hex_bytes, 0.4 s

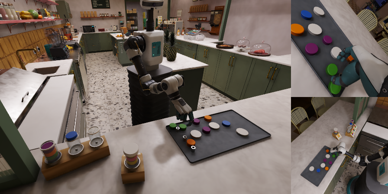R 200 517 654, 0 100 0, 67 0 -74, 54, tips 15 12 124, 24 82 125, 6 82 125, -10 40 66, -21 39 60. Base. Camera 580, -1 48 88, 100 2 0

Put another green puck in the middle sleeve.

8067FE98A800800800701800800800800800800800800800800800800800800800800800800
